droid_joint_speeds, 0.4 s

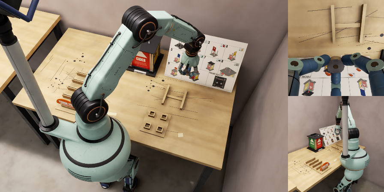R joints 36 35 93 4 47 -97, 433 -323 202, 1 -1 -100, 53 85 0, 22, tips 0 -20 144, 16 10 144, -16 9 144. Torso joints 304. Base. Camera -462 -406 1252, 53 20 -82, 33 -95 -2

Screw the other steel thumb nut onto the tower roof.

[-0.38, -0.21, -0.04, -0.07, 0.23, -1.05, 0.95, 0.000, 0.000, 0.000, 0.000, 0.000, 0.000, 0.000, 0.000, 0.000, 0.000, 0.000, 0.000, 0.000]
